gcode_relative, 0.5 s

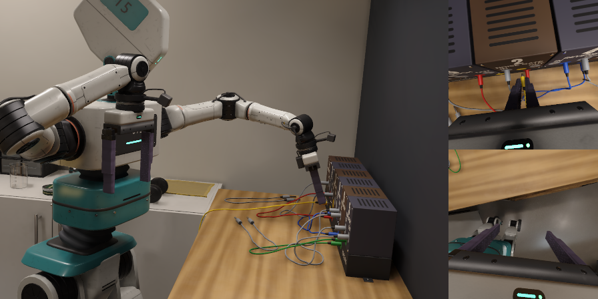R 280 -220 244, 0 0 -100, 0 -100 0, 128. L 544 498 88, 32 12 -94, 35 -94 0, 11. Base. Camera 990 -1217 552, -42 89 -18, 90 44 6

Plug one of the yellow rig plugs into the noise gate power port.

T2 G91 G1 X4.2 Y1.5 Z-0.1 A0.0 B0.0 C0.0 S0.0
